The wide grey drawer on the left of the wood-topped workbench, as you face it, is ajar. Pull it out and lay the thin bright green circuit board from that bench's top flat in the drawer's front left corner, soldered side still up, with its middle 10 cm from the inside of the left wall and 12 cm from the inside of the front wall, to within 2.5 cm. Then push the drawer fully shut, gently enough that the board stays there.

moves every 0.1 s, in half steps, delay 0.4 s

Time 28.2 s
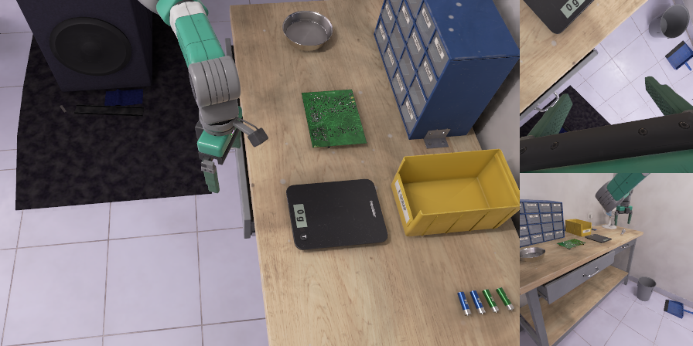C559 R489706381505599490467492406110e454662466

hold
R499500498
R499500491496496500500
R497500481488492500500e485516495
R495498470482486502500e476528492
R494498461476480504500e466538488
R497498454471472502500e455546486
R497498454467464505500e443552485
R503500460464458507500e431556485
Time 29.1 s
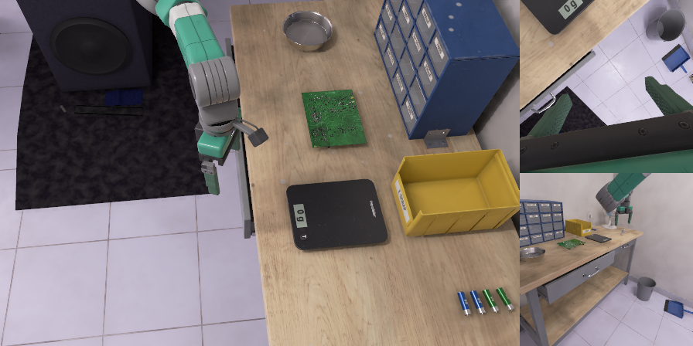C559 R488705379505599487470489405110e453663465

R510508472460452509500e420560487
R514516489462444511500e407560489
R519528511465438513500e395560489
R521544536468434513500e388554492
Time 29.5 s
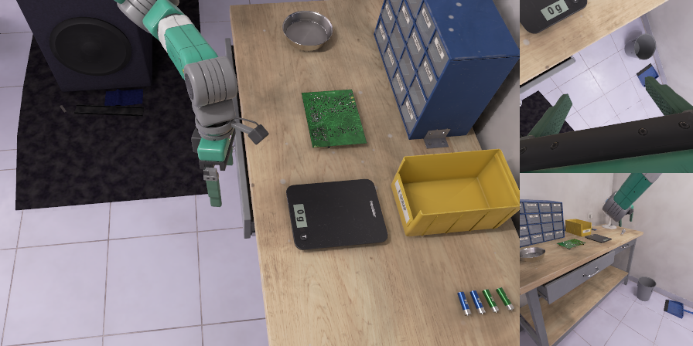C559 R487705370507595468489469406110e444672462

R520564564472428516500e377550498
R513578589479428516500e375538502
R504594617487428513500e370530505
R489602638494430513500
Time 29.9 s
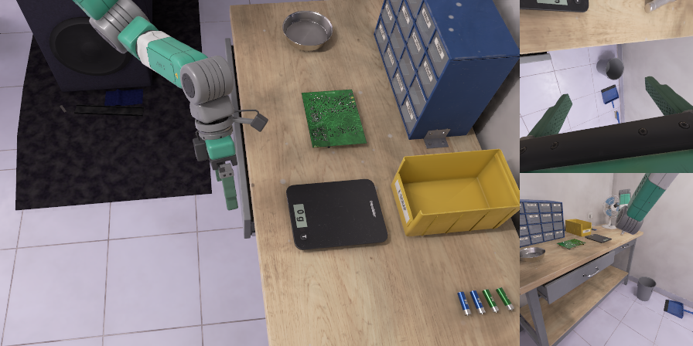C559 R490708367516584448528446421110e426684459

R472608656500432512500
R458604667507436510500e379502519
R447596668510444508500e393494526
R441584667513450506500e401488528
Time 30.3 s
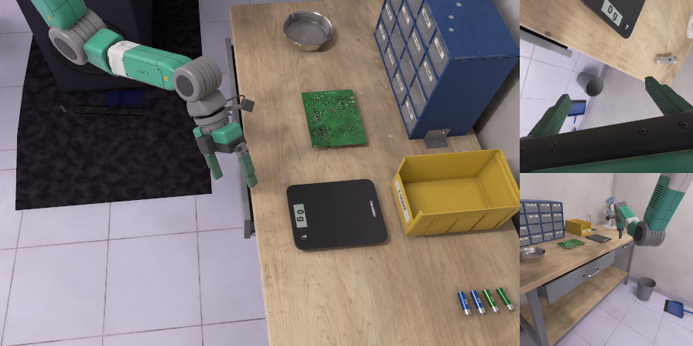C559 R493724385534578448567441455110e400693460

R438568654515458505500e414484522
R438554640517466504500e425482520
R444540620516472502500e440484517
R455526589513480501500e455486515
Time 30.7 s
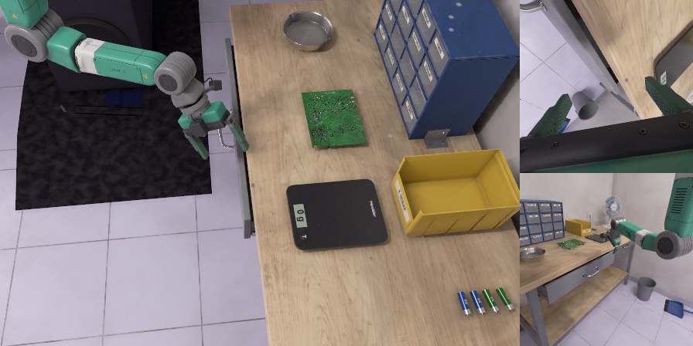C559 R485745419547582469584448489110e375693463

R470514560510486501500e470490510
R485506531
R495502510
R501500502
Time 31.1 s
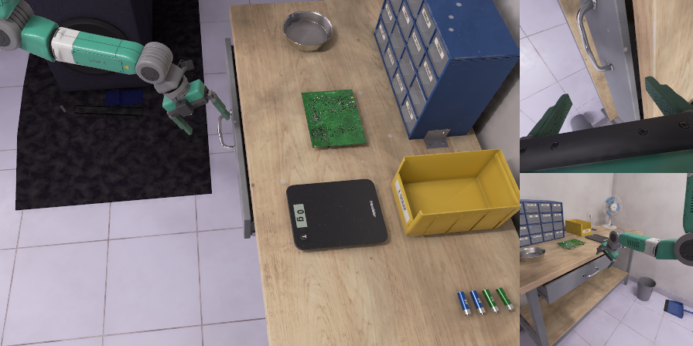C559 R474756446550586488586450505110e359690468

hold
hold
R507516500500500500482
R516530499500500500464
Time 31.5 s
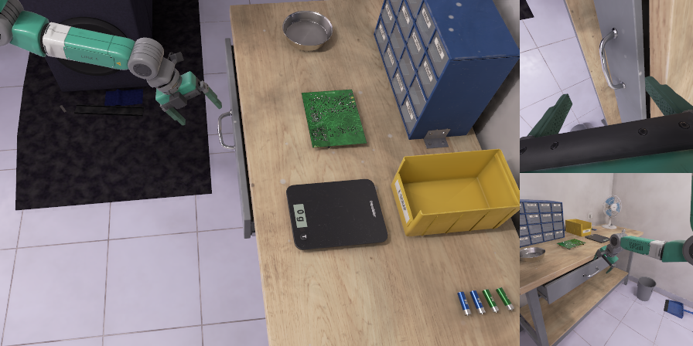C559 R468759457551586496586450510110e355688469

R521534499
R518534498500500500476
R519534500
R519536500500500500484
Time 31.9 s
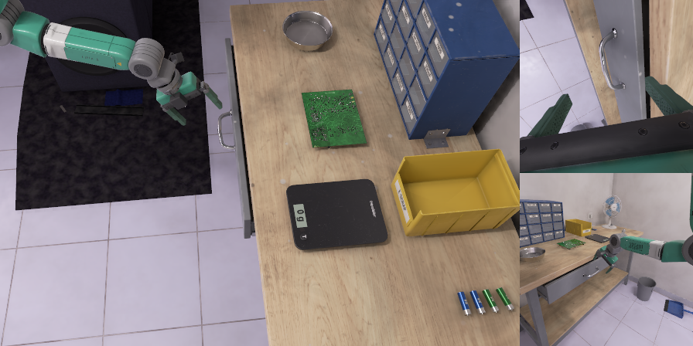C559 R468761457551586497586450510102e355689469

R519536500
R519536500500500500495
R521536499
R522538498
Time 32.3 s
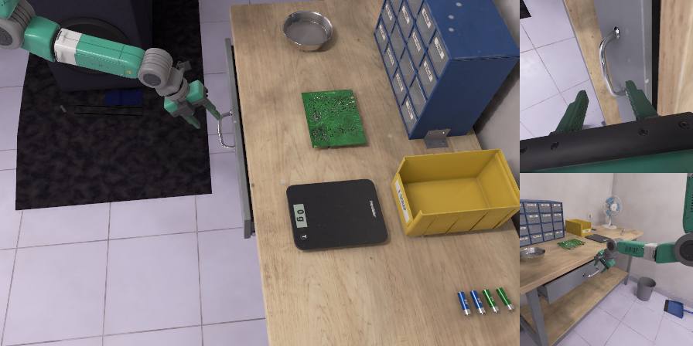C559 R473768456551586497586450510057e361691468

R523540499
R522538500
R513522499
hold
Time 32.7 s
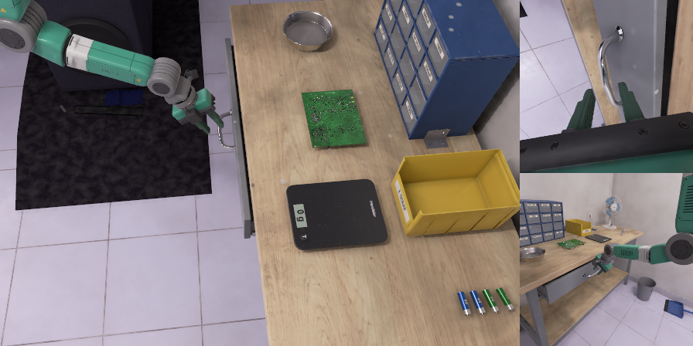C559 R476775456551586497586450510036e368692467

hold
R498500501501500502464
hold
hold
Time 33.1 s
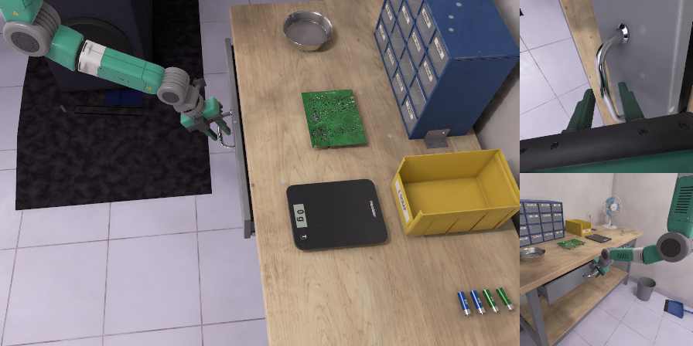C559 R481783456551586497586450510036e375693466

hold
hold
hold
R487502499
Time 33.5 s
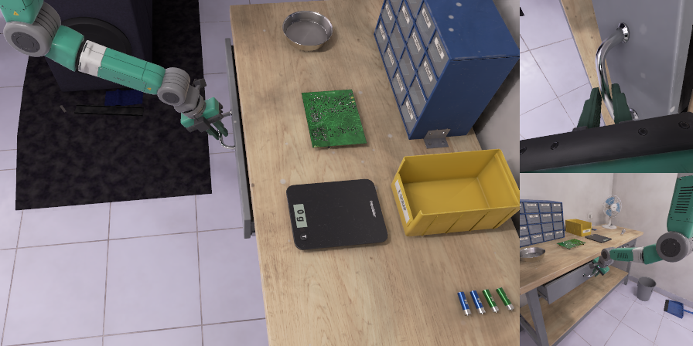C559 R481783456550587497586450510017e375693466

R463502495
R431502492
R403502489
R393502488
R393502488
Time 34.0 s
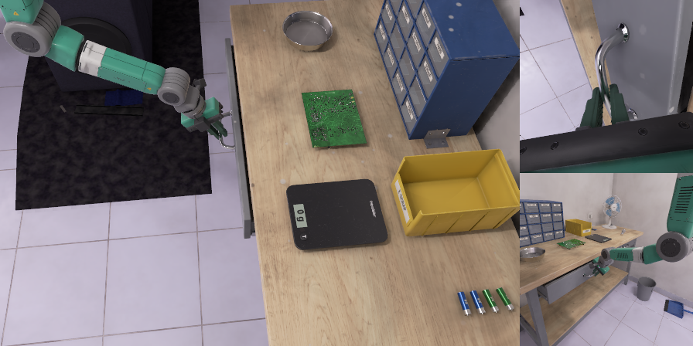C559 R481783456550586497586450510012e374693466

R394502487
R393502488
R391502487
R391502487
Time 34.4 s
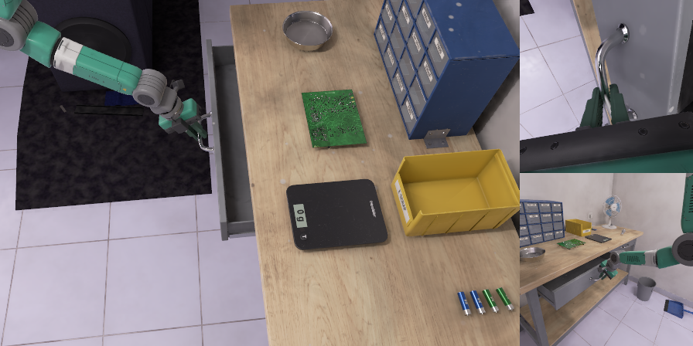C559 R464783454551586497586450510012e359690468

R394504487
R394504487
R405504490501500502500
R422504491
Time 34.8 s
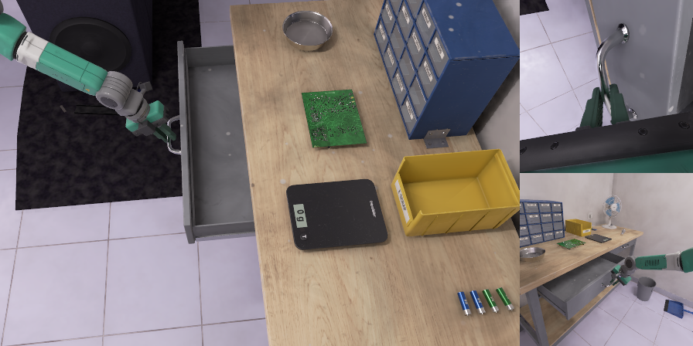C559 R444783452551586497586450510012e342683468

R451504494
R476504496
hold
hold
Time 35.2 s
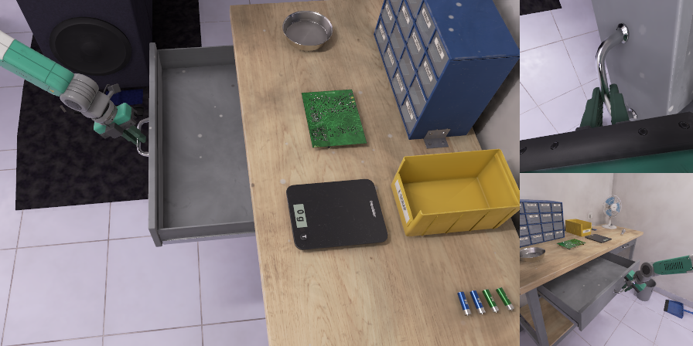C559 R423783449551586497586449510012e328674465

R500500500500500500500
hold
hold
hold
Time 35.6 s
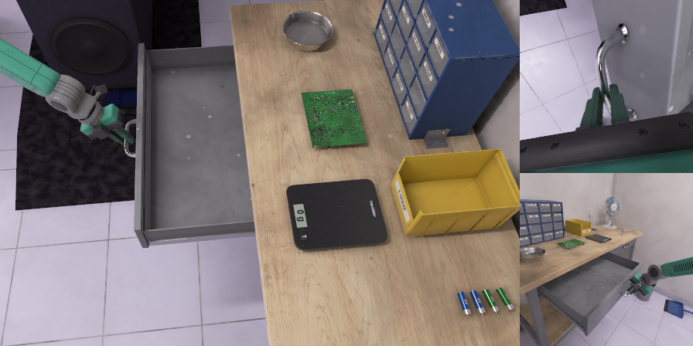C559 R414783449551586497586449510012e325671463

R500500500500500500524
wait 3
R497498499
R484470501501502502500
R468434502501504502500
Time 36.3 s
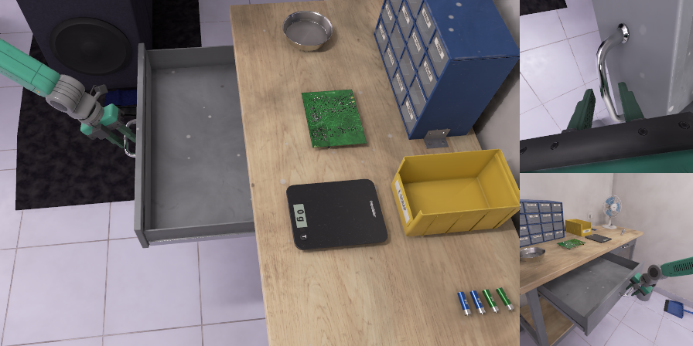C559 R414783449551586497586450511036e325671463

R476410504506508501500
R504404502512516500500
R531402504515522497500
R544408505518524498500e495488537
R559424503518524498500e513512532
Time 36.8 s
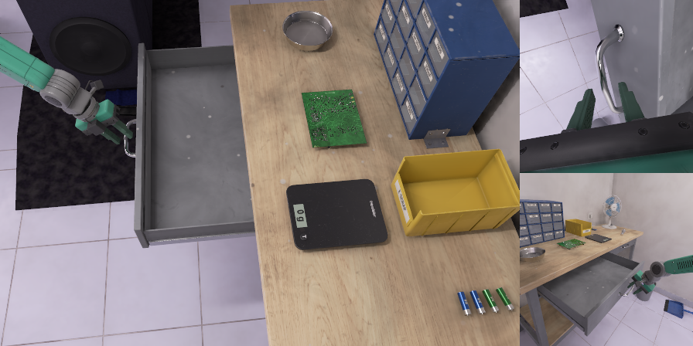C559 R411776449550586497586450509036e320666465

R573440498519526500500e533534533
R584460498521530499500e554554532
R597474495521530499500
R601484494521530499500
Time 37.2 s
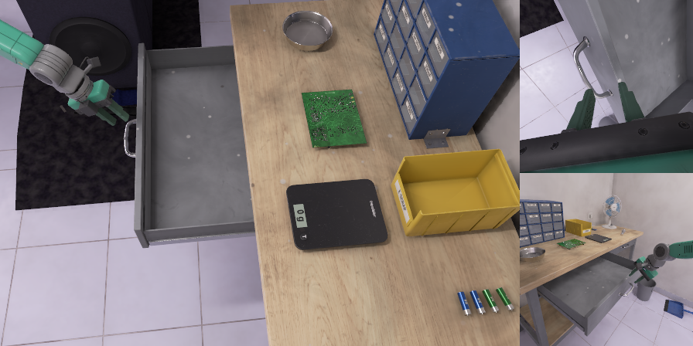C559 R413758450550587498586450495036e315660473

R603484493522530498500
R601486494523530499500
R601486494522530500500
R602484496522532500500
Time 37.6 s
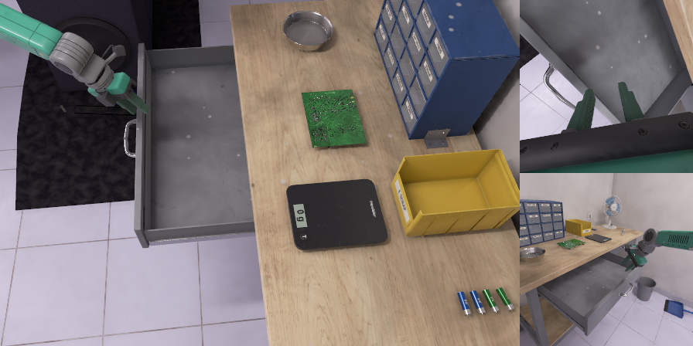C559 R432747449551586501582452467036e326670479

R599484495521530499500
R602484496521530499500
R602484496521530499500
R601484494521530499500
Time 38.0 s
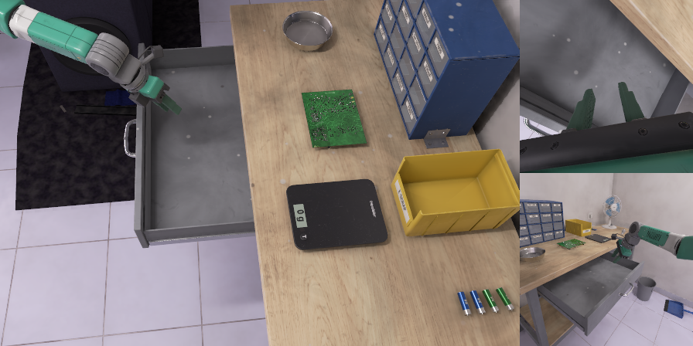C559 R454744448552586504571460442036e345683481

R601486494521530499500
R601486494522530498500
R602484496523530499500
R601484494522530500500
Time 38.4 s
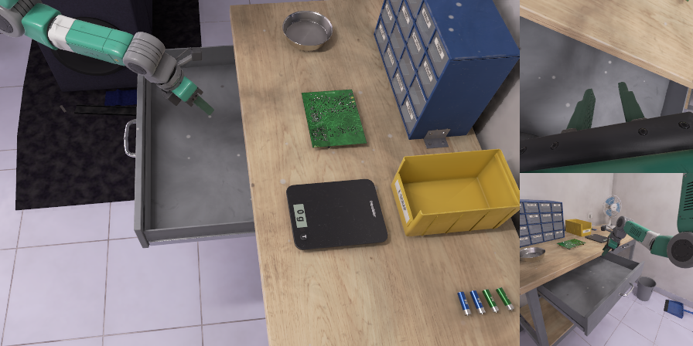C559 R473741447553585505557468424036e364691477

R601484494521532499500
R601484494521532499500
R598484496521528499500
R567488497515520497500
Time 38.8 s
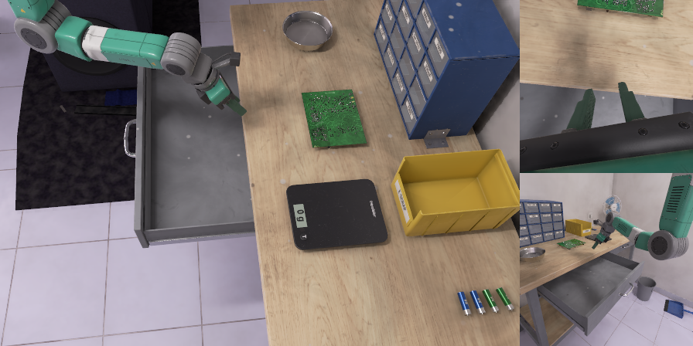C559 R497738446555584506536484408036e383694468

R528496499
hold
R498500501
hold
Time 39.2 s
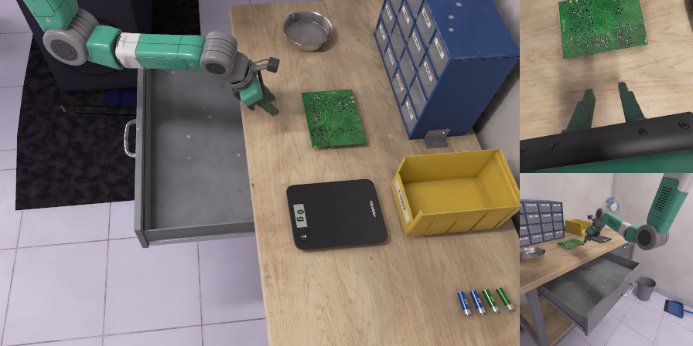C559 R516735445556583506517496401036e401693459

B506500500
B517500500
B532500500
B544500500
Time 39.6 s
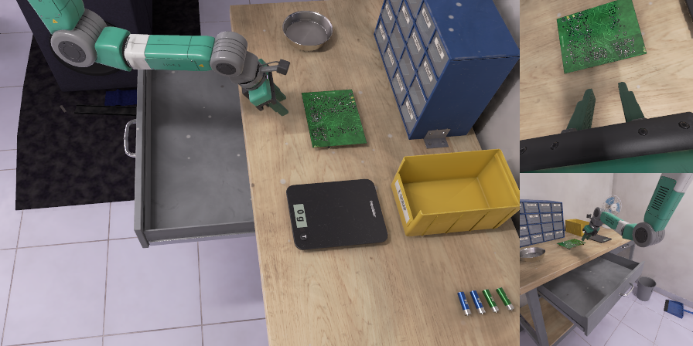C559 R522734445557582507510501401036e404692458

B554500500
B560500500
B560500500
B557500500
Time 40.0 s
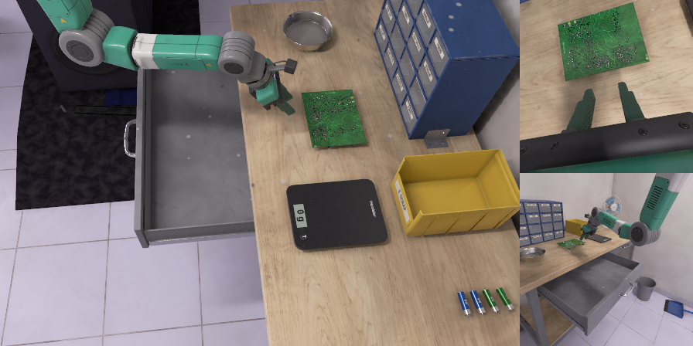C559 R529734445557582507510501401036e411692458

B550500499
B541500499
B528500500
B513500500
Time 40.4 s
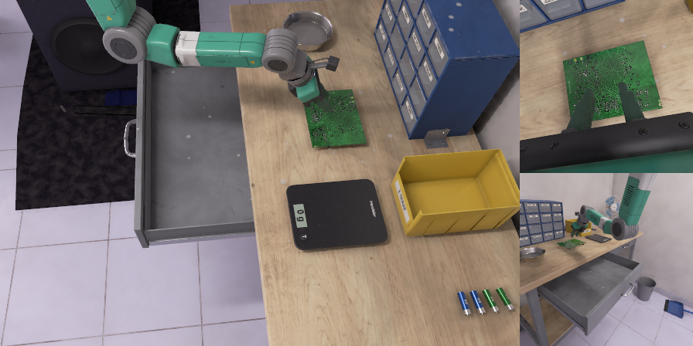C559 R550734448557582507510501401036e435692461

hold
hold
hold
hold
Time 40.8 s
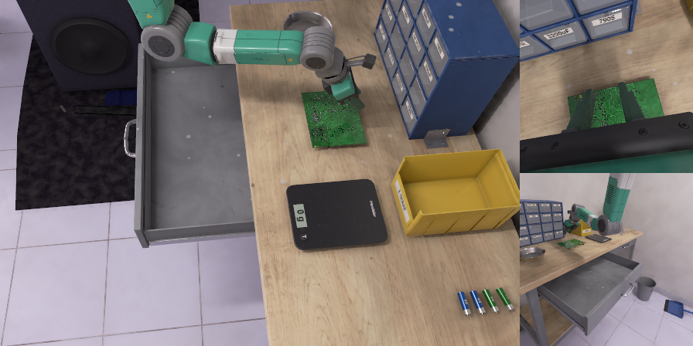C559 R572734450557582507510501401036e454692463

hold
R518518502500500500523
R535536506500498500540
R542542506497498499536
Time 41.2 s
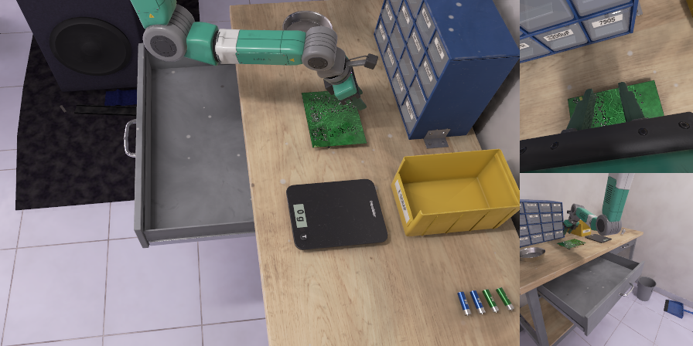C559 R572734450557582507510501401036e454692463

R537542505497500499522
R527542504
R516540502500500500503
R503538501
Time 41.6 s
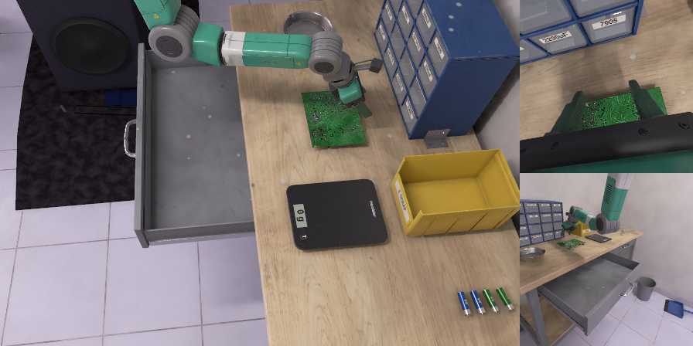C559 R576737451557582507511501401065e457691462

R493532500
R483520499
R472508497
R456500495
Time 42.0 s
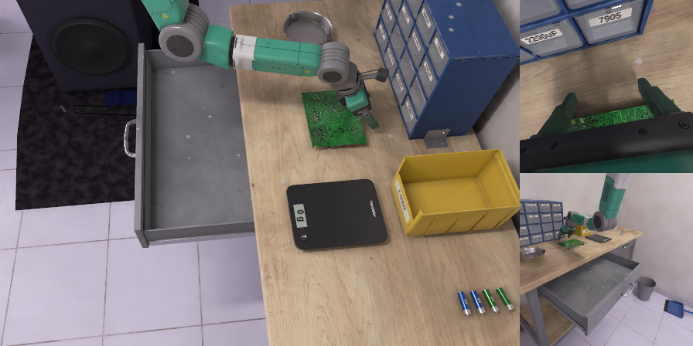C559 R582747452557582506511500401090e463689460

R442500495
R432502491
R431504492
R428504492
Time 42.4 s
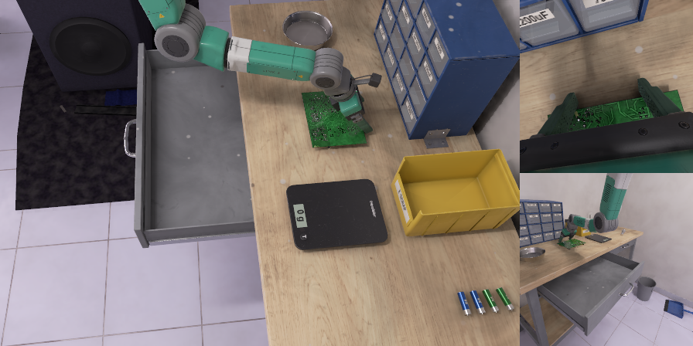C559 R579751451557582506511500401090e461690461

R428502492
R428502492
R431502492
R429504494
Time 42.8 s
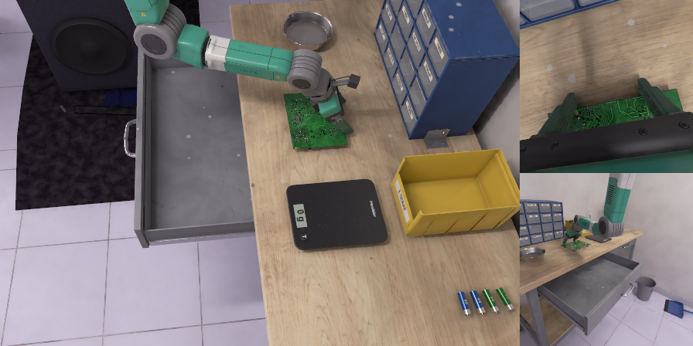C559 R564751450557582506511500401090e448693466

R431504492
R430504491
R431502492
R438502493
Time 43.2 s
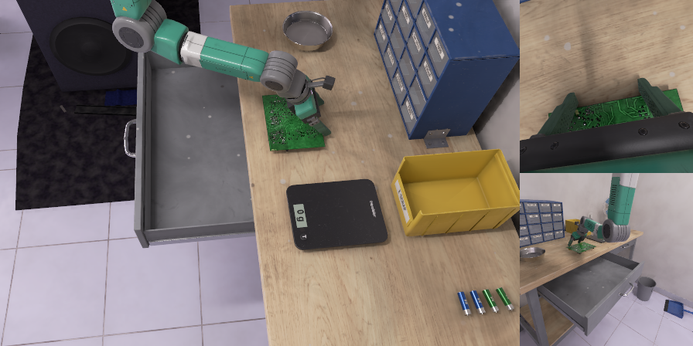C559 R549750448557582506511500401090e435694472

R446502494e466492529
R459502496
R470502498
R483502496
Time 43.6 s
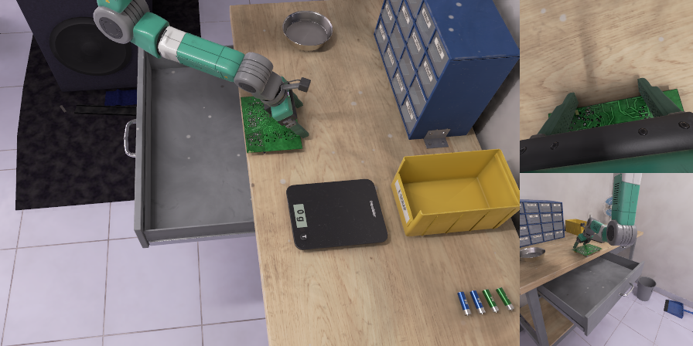C559 R535751446557582506511500401090e424693478

hold
hold
hold
R501476502506502498500
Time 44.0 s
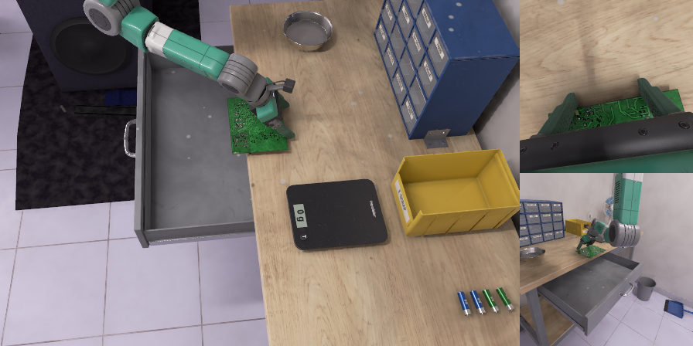C559 R527751446557582506511500401090e418692483

R497452502511506495500
R486442500521512491500
R474444500530516490496
R466458498531516489500
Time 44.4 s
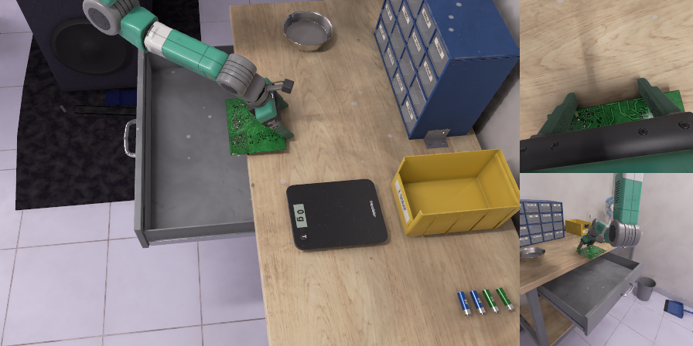C559 R526751445557582506511500401090e418691483

R461474499531518489496
R454490499531518489500
R452496496533518488496
R452500496532516487500
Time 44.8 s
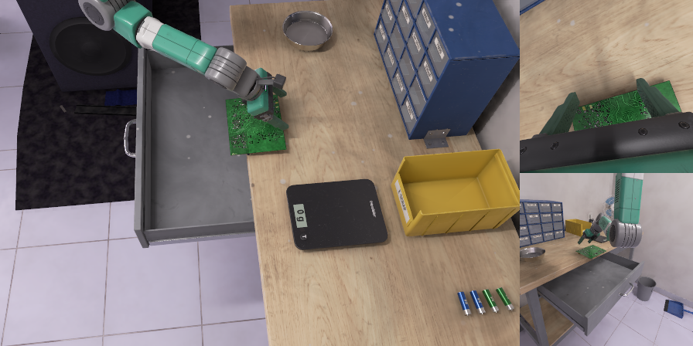C559 R523740445562578513503514401086e415690486

R453500497533518488496
R453500497531518489500
R452498496531518489496
R451498494531516489500
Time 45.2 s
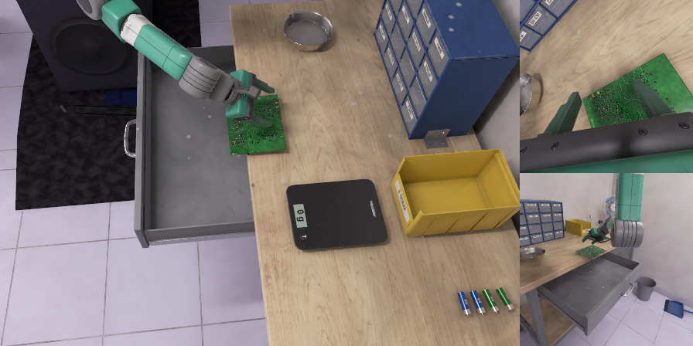C559 R514736445570568521493536407078e410688492

R452498496533516488496
R453498494532518487500
R452498496531518489496
R451498494531518489500
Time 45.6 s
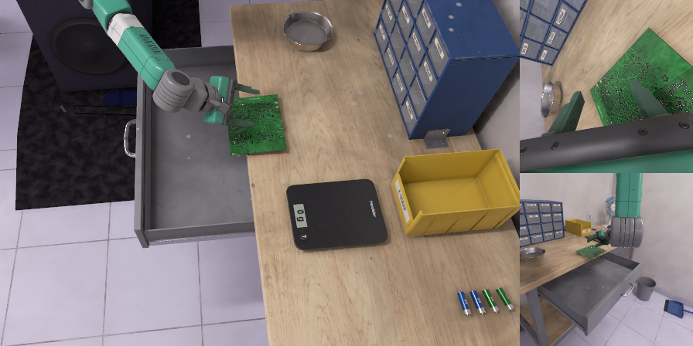C559 R504736444578557526485558420070e407685497

R452500493531518489496
R453502494531516489500
R458504494531516489500
R464512492531518489500
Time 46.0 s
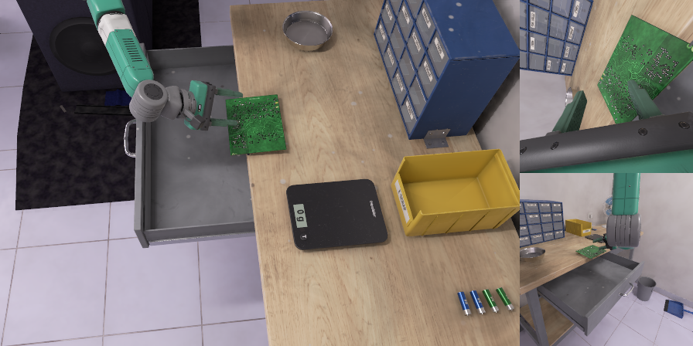C559 R492735443587542527481578440062e407684501

R473524496531518489500
R485538495530516488500
R493548497531518489497
R500554496531518489500
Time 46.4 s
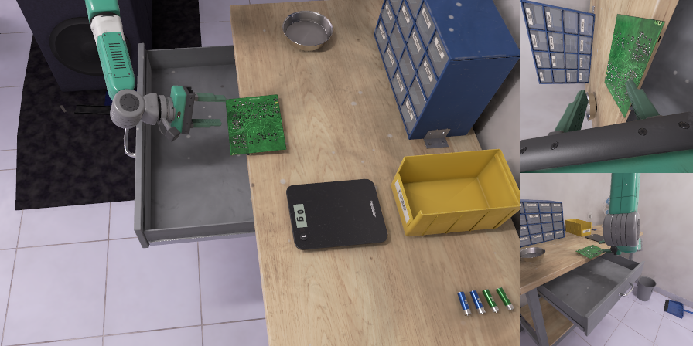C559 R483736441593529523482591462058e407683503

R501554497530516490500
R502532496517510494500
R500512500
R499504503501500502500
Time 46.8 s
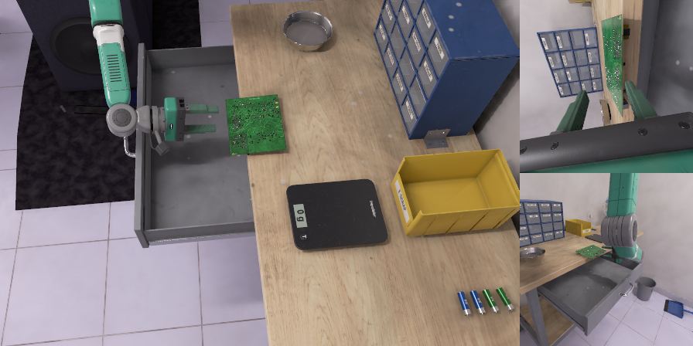C559 R480744440598515516487598487055e410685501

R500500500
hold
R504500500
R525500503
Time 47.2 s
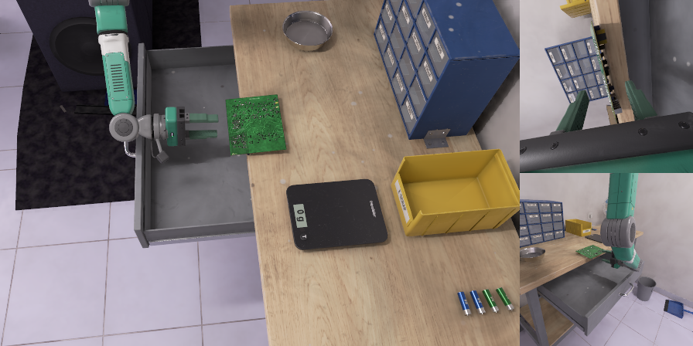C559 R480750440599510511490600498055e414687498

R547498506501502502500
R552498507
R545498507
R542494502
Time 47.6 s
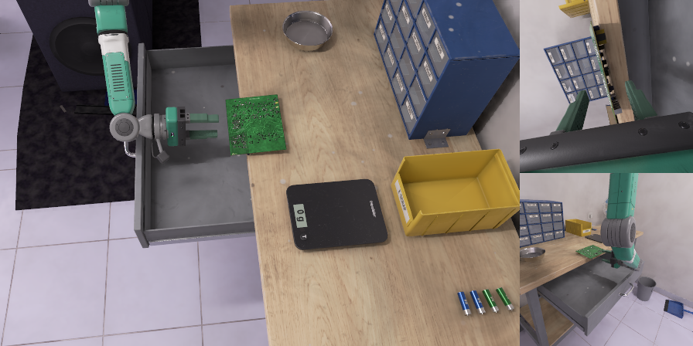C559 R480750440599510511490599498055e414687498

R535494503
R521498503
R508500502
hold
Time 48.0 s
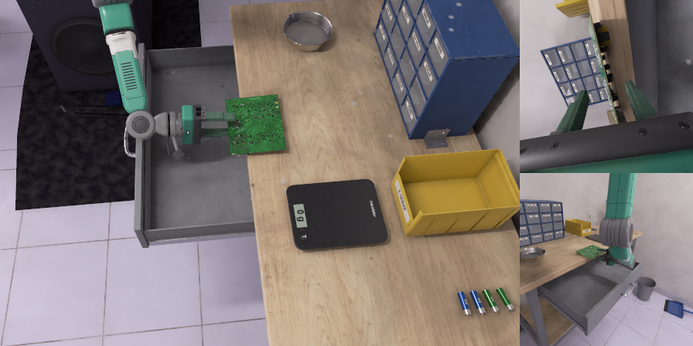C559 R491750441599511511489599499055e415687498

R500500500500500500460
R500500500500500500460
R500500500500500500460
R500500500500500500465
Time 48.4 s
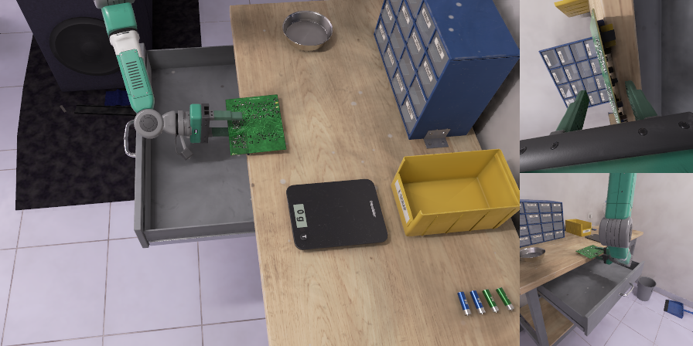C559 R495749442599511511489599499055e416687498

hold
hold
R497500499
R493488500
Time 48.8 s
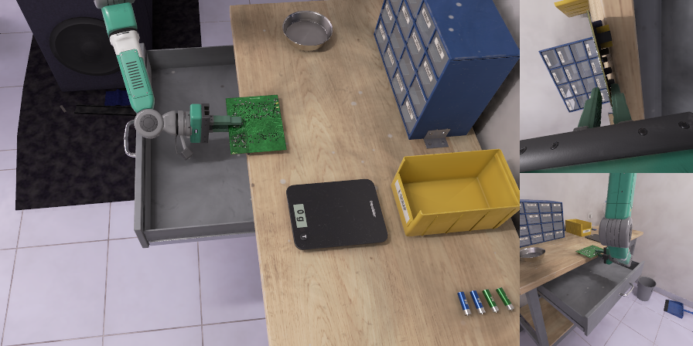C559 R495749442599511511489599499006e416687498

R487472499
R487462499
R492460498e495490522
R494474499
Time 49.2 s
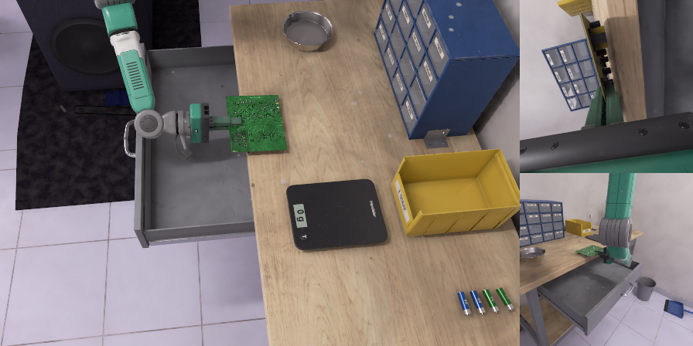C559 R495748442599509511491600499003e416687498

R497488499
hold
hold
R477494515497486502500
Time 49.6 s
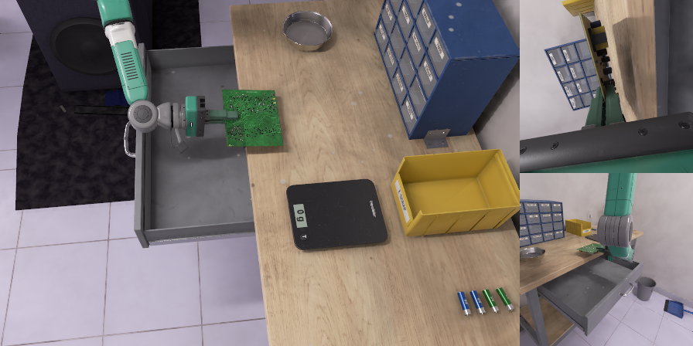C559 R493741441599512511488599499002e413685503

R453486530496470505500
R442484535497464507500
R445482536495462508500
R443482537497462509500
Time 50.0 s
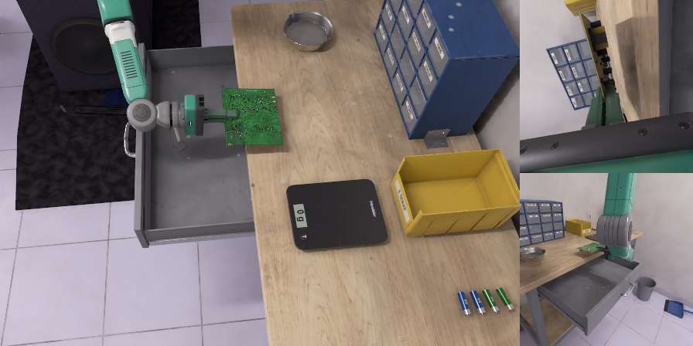C559 R492740442599511512489599499002e413685503

R441484538497462509500
R447486539495462508500
R452488540494462506500
R458490542494462506500e456488476
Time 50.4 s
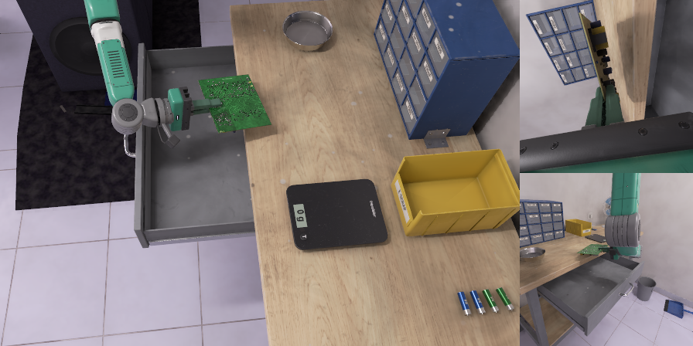C559 R480737449591518536484598492002e407684501

R463494543494464506500e438480464
R467496545493462507500e436478460
R474498545490464507500e456484469
R480500546490464507500
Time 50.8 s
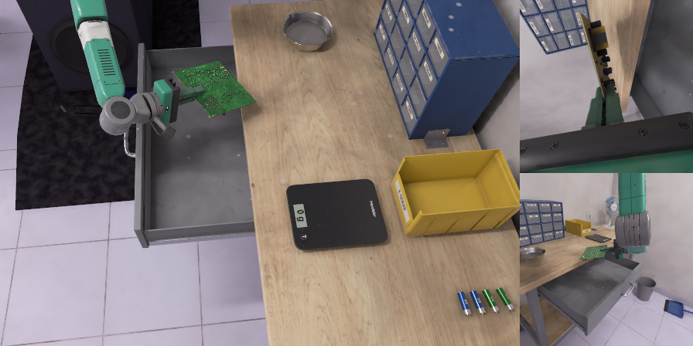C559 R469734458577526558481597483002e400682498

R481502548490464507500e470486469
R482504545490464507500e463484457
R482504545490464507500e472488461
R483504544491464504500e483494470
